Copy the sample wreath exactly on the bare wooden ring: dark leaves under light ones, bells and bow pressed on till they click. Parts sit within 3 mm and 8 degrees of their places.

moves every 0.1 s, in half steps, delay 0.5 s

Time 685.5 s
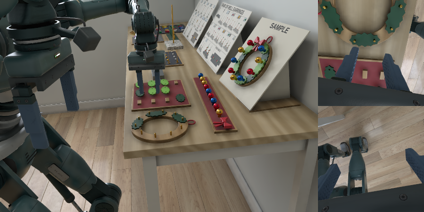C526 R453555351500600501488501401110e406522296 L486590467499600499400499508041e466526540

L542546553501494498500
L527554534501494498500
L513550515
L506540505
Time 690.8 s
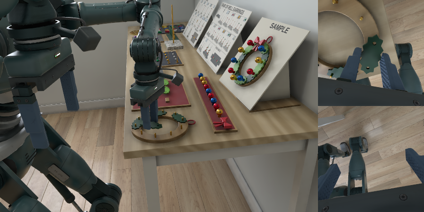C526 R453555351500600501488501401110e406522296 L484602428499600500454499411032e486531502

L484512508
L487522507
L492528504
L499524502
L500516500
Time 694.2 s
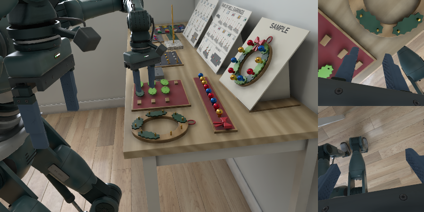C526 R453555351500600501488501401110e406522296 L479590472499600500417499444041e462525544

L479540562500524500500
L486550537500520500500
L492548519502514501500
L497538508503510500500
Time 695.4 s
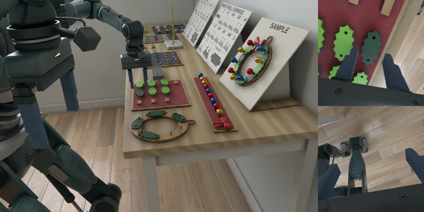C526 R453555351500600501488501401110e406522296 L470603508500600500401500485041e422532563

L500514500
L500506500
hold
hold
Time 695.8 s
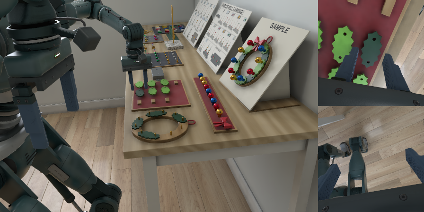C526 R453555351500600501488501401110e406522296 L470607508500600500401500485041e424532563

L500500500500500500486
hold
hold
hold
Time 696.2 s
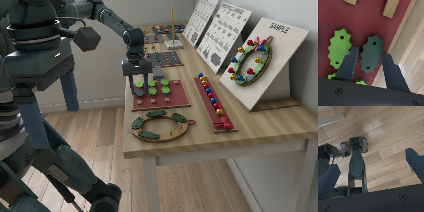C526 R453555351500600501488501401110e406522296 L470610508500600500401500485041e424532563

hold
L500500500500500500492
hold
hold
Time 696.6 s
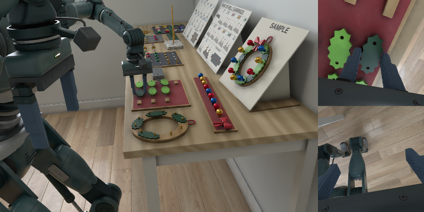C526 R453555351500600501488501401110e406522296 L470610508500600500401500485033e424532563

L501476498
L502450497500502500500
L505430484500512500500
L511426466499522502500
L522436439499528502500
Re500502500 L532452421500530500500e599478471
L537474407500530500500e617472454
L539488401500530500500
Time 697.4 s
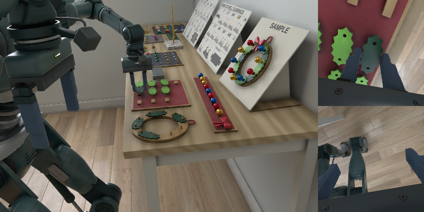C526 R453555351500600501488501401110e406522296 L471605508500600500401500485032e423532563

L536498399500530500500
L537500397500530500500
L539502398497530500500
L538500400497530500500
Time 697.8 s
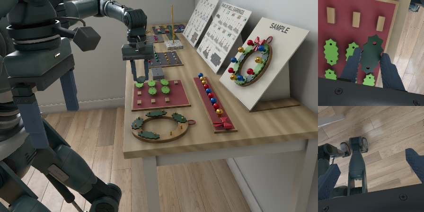C526 R453555351500600501488501401110e406522296 L475592497500600500400500504032e435529560

L538500400498532499500e573490410
L538500400498532499500
L538500400500530500500
L536506401500528500500
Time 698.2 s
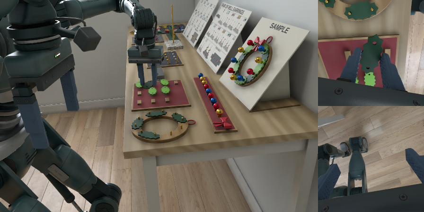C526 R453555351500600501488501401110e406522296 L484590473499600501404499528032e464525541

L535516410498528499500
L529528424498526499500
L523538444498522499500
L514544465498518499500
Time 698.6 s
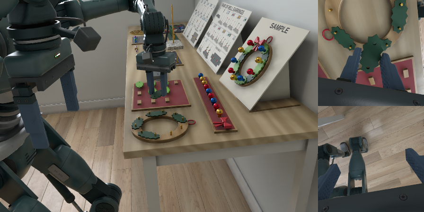C526 R453555351500600501488501401110e406522296 L492590452499600500413499549032e478524522

L508540483498512499500e505516481
L504530495500506500500
L503516500
L499508502500502500500
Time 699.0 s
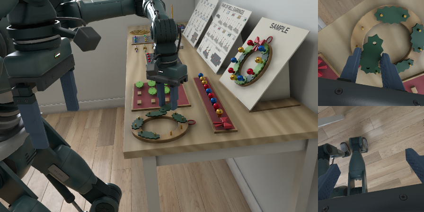C526 R453555351500600501488501401110e406522296 L498593436499600500423499564032e484526508

hold
hold
L508504506
L515510514
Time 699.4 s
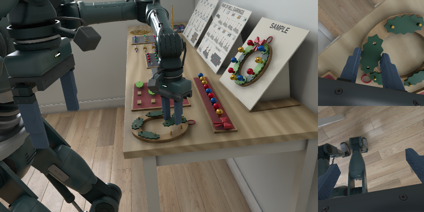C526 R453555351500600501488501401110e406522296 L500602431499600500429499571032e486531502

L513520513500498500500
L508526506
L503524502
L500516500
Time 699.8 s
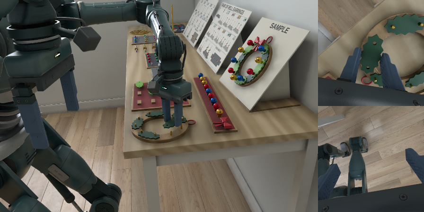C526 R453555351500600501488501401110e406522296 L500602431499600500430500571032e485531503

L500514500
L500516500
L500516500
L500512500
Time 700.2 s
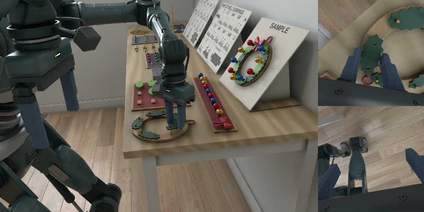C526 R453555351500600501488501401110e406522296 L502606433499600500429500571032e485533504

L500506500
hold
L500502500
hold
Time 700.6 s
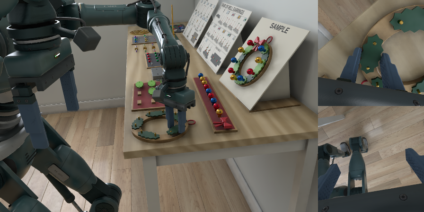C526 R453555351500600501488501401110e406522296 L502610433499600500429500571032e485535503

L500502500500500500510
L500502500500500500509
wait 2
L500496500
L499476502500498500500
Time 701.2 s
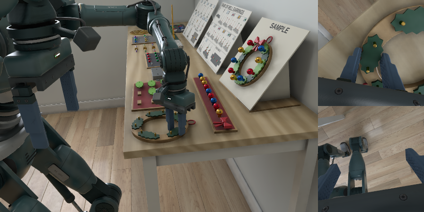C526 R453555351500600501488501401110e406522296 L502611433499600500429500571032e485536503

L499452504500496500500
L496432515500488500500e497460520
L492422529500480500500e491454534
L487430556500476500500e480456561
L481446579500474500500
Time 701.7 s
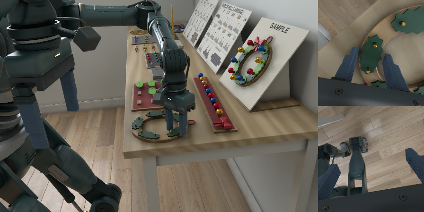C526 R453555351500600501488501401110e406522296 L502611433499600500429500571041e485536503

L477468594500472500500
L475482600500472500500
L473496603502472501500
L476500603502474501500
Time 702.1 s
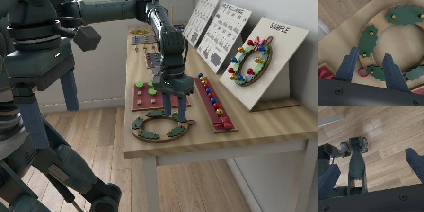C526 R453555351500600501488501401110e406521296 L501598436499600499424500565041e484528508

L476502603502474501500e430500587
L474502604500474500500
L473500603500472500500
L473502603502472501500
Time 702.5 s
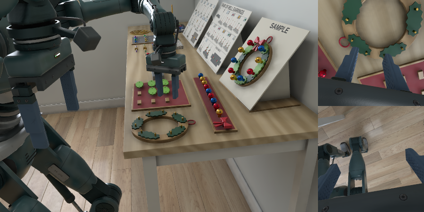C526 R453555351500600501488501401110e406522296 L497590454500600499413501549041e476524526

L476504603502474501500
L475508600502474501500
L477520591502476501500
L481532576502478501500
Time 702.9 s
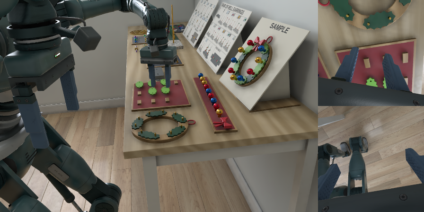C526 R453555351500600501488501401110e406522296 L491590476500600499405501531041e461525544

L487542556500480500500
L493546535500484500500
L498542516500490500500
L499532504500494500500
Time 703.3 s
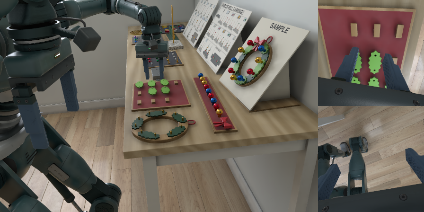C526 R453555351500600501488501401110e406522296 L486591498500600499401500511041e441528557

L500516500
hold
hold
L500514500
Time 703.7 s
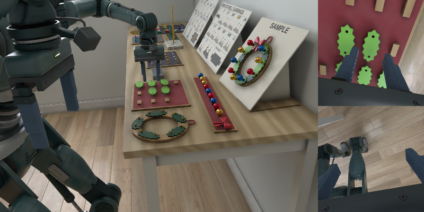C526 R453555351500600501488501401110e406522296 L483600510500600500400500496041e430531562

L500530500
L500532500
L500524500
L500514500
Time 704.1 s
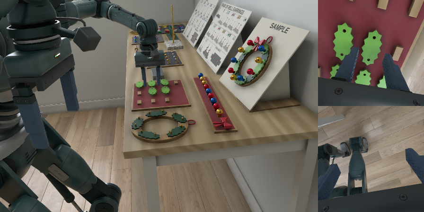C526 R453555351500600501488501401110e406522296 L483603511500600499400500494041e430531561

hold
hold
L500500500503500500486
hold
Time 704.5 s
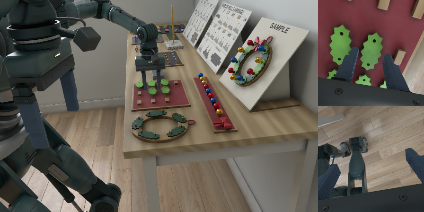C526 R453555351500600501488501401110e406522296 L483608511500600499400500494041e432532561

L500500500500500500500
hold
hold
L500500500500500500492
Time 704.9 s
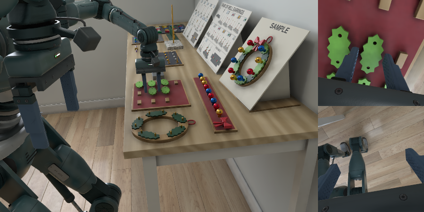C526 R453555351500600501488501401110e406522296 L483610511500600499400500494041e432532561

hold
hold
L498474499500498500500
L501448496500494500500
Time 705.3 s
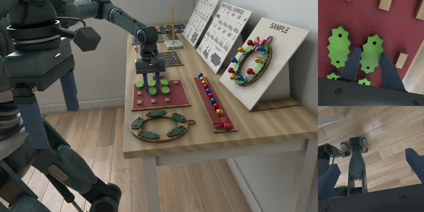C526 R453555351500600501488501401110e406522296 L483610511500600500400500494033e432532561

L506430482500480500500
L510428467499468502500
Re500502500 L517440450500462500500e548482484
L523456434500460500500
L527474423500460500500
L528488418499460502500
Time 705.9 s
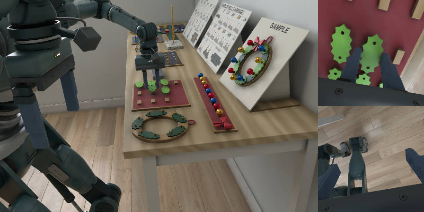C526 R453555351500600501488501401110e406522296 L483604510500600500400500492032e431531561

L530496417500460500500
L528500415500460500500e580484443
Re497496500 L528502415500462500500e575488439
L530502417498462499500e567496440
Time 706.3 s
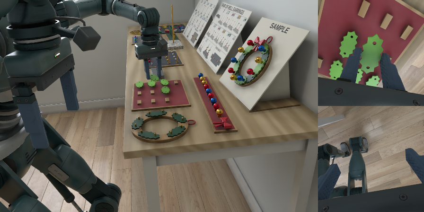C526 R453555351500600501488501401110e406522296 L486592500500600500406500467032e439528558

L528512418498460499500e563500435
L527524423498460499500
L522536439500464500500
L516544457498470499500
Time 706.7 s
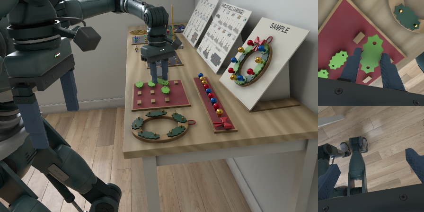C526 R453555351500600501488501401110e406522296 L493591481499600501421500439032e461525545

L507544478498478499500
L502534491498486499500
L501518498
hold
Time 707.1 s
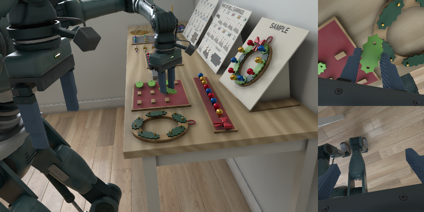C526 R453555351500600501488501401110e406521296 L498593466499600501439500421032e471525534

hold
hold
L491504505
L484512508
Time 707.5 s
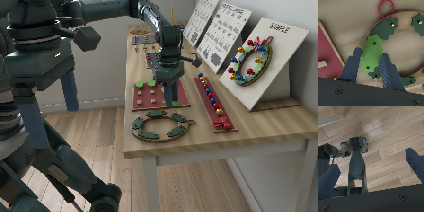C526 R453555351500600501488501401110e406521296 L500601460499600500453500412032e475529528

L487522507
L492526504
L496524502
L500516500
L501510498
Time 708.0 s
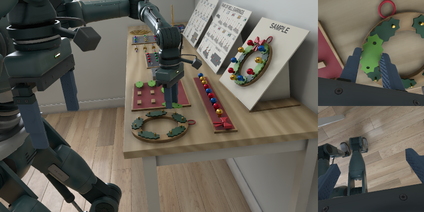C526 R453555351500600501488501401110e406521296 L500602460499600500454499411032e475530529

L500508500
L500510500
L500510500
L500508500
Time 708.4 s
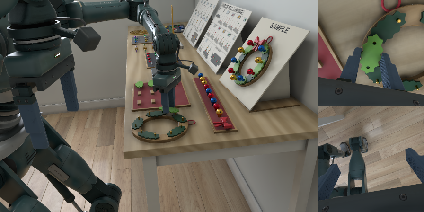C526 R453555351500600501488501401110e406521296 L497607461499600500454499411032e474532530

hold
L500502500
hold
L500502500500500500510
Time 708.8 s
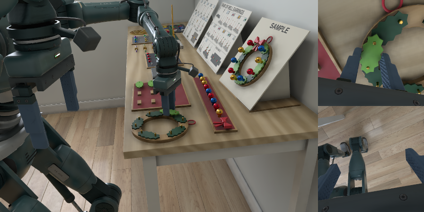C526 R453555351500600501488501401110e406521296 L498610461499600500454499411032e474534529

L500502500500500500509
hold
hold
L500496500
Re502500501 L499474502500504500500e498480503
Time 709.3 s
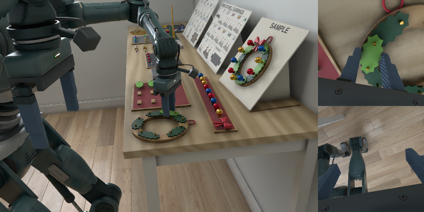C526 R453555351500600501488501401110e406521296 L498610461499600500454500411033e474534529

L501450506500510500500
L499434517500522500500
L498430532500532500500
L497438549500538500500
L497452566502538501500
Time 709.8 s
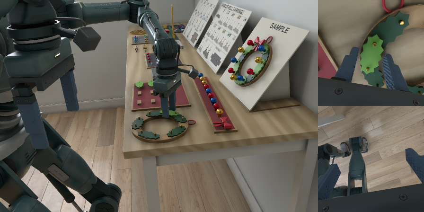C526 R453555351500600501488501401110e406521296 L498610461499600500454500411041e474534529

L497472576502538501500
L497486582502538501500
L498494584500540500500
L496498586500540500500e436500549
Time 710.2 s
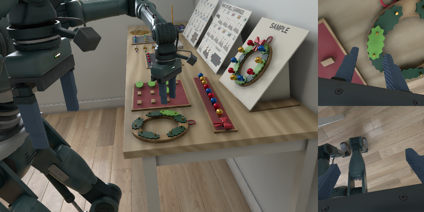C526 R453555351500600501488501401110e406521296 L497598465500600500441500419041e471527533

L496504586500538500500e438502543
L496508583502538501500
L497518582502538501500
L497530576500538500500
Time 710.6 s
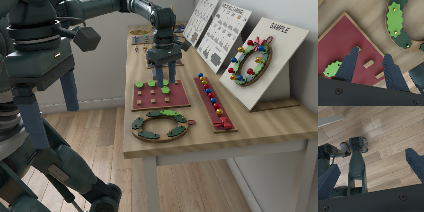C526 R453555351500600501488501401110e406521296 L497591480500600500421500439041e461526545

L499540560500536500500
L499548540501530498500
L500544520501522498500
L499534507500514500500
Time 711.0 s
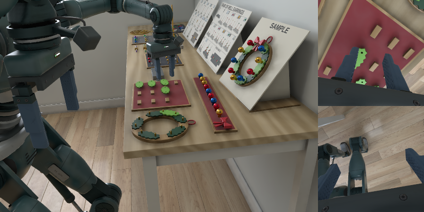C526 R453555351500600501488501401110e406521296 L496591498500600500407500463041e448526554

L499518502
hold
L500500500
hold
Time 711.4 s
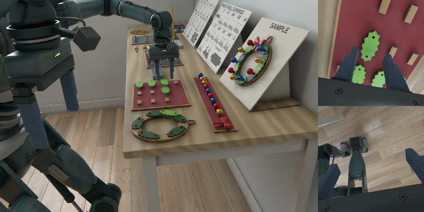C526 R453555351500600501488501401110e406521296 L496600511500600500401500489041e440530558

L500502500
L500516500
L500530500
L500530500
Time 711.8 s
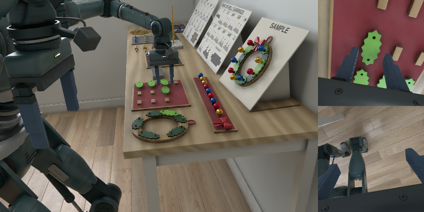C526 R453555351500600501488501401110e406521296 L496603511500600500400500494041e440530558

L500522500
L500514500
hold
hold
L500500500500500500486
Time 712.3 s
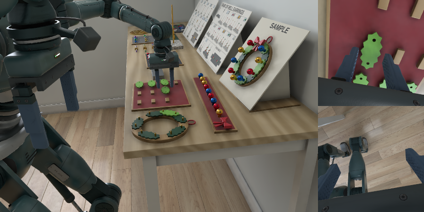C526 R453555351500600501488501401110e406521296 L496607511500600500400500494041e441531558

hold
hold
hold
hold
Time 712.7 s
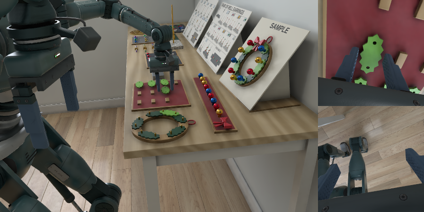C526 R453555351500600501488501401110e406521296 L496610511500600500400500494041e441532558

L500500500500500500492
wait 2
L500478500500502500500
L498452496500504500500
L495430484500514500500
L489426469500524500500
Re500502500 L480436444500532500500e516480492
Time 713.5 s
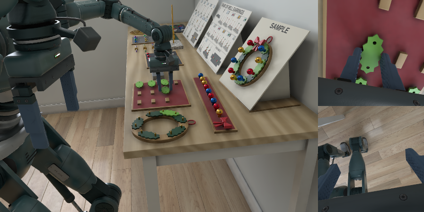C526 R453555351500600501488501401110e406521296 L496610511500600500400500494032e441532558

L470452421500536500500
L465472409502536501500
L464488403499536502500
L464498400499536502500
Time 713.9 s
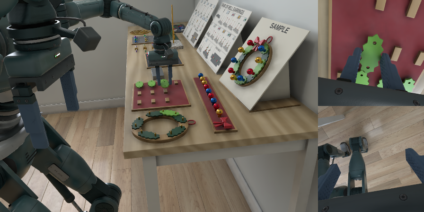C526 R453555351500600501488501401110e406521296 L495599509500600500400500501032e440530558

L464500400499536502500e568488455
L464502400500536500500e574486441
L462508402500536500500e573492435
L466516410499532502500e566502435
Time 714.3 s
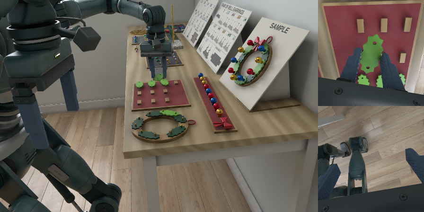C526 R453555351500600501488501401110e406522296 L490590495501600500403500523032e446527555

L472524422497530500500e556508435
L479536443497526500500e541512451
L486542463500520500500e529520467
L494540482500514500500e515522481
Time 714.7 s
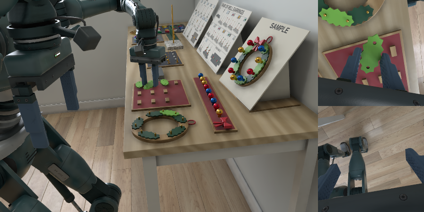C526 R453555351500600501488501401110e406521296 L482590475500600500412500547032e460524545

L498530493500508500500e506516495
L500516500
hold
hold
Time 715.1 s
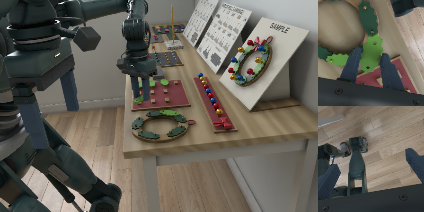C526 R453555351500600501488501401110e406521296 L475596457499600500426500567032e474527530

hold
L507504508500502500500
L515512514
L513522513
